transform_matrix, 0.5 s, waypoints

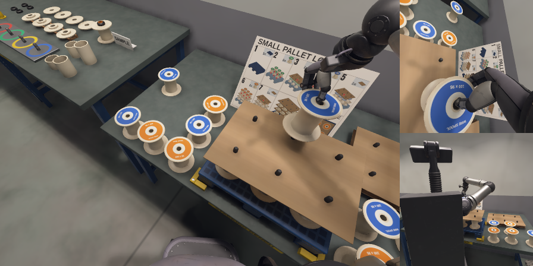R 471 -251 310, -29 -12 -95, 92 25 -32, 18, tips 13 16 104, 18 50 105, 4 45 105, -11 45 101. Base. Camera 123 2 634, 57 4 -82, 7 -100 0
matrix: -0.273 0.916 -0.294 0.471 0.961 0.247 -0.122 -0.251 -0.039 -0.315 -0.948 0.310; gripper: 0.018; thumb: 0.013 0.016 0.104; index: 0.018 0.050 0.105; middle: 0.004 0.045 0.105; ring: -0.011 0.045 0.101
base: 0.000 0.000 0.000

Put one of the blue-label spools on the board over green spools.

matrix: -0.273 0.913 -0.302 0.470 0.961 0.244 -0.131 -0.249 -0.046 -0.325 -0.944 0.287; gripper: 0.003; thumb: 0.013 0.030 0.102; index: 0.017 0.044 0.103; middle: 0.004 0.040 0.103; ring: -0.010 0.044 0.101
